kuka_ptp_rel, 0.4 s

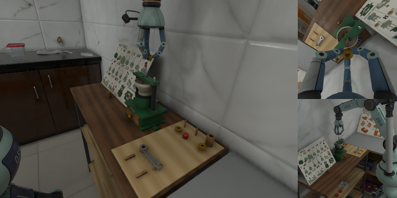R joints 1 21 85 0 66 -14, 520 -13 287, 0 0 -100, 98 22 0, 24, tips 0 -19 146, 18 10 146, -17 10 146. Torso joints 271. Base. Camera 196 -485 394, 51 73 -45, 83 -55 4

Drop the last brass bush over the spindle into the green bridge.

PTP_REL {A1 -0.98, A2 0.26, A3 2.50, A4 0.23, A5 -1.99, A6 0.85}
GRIP(8.3)
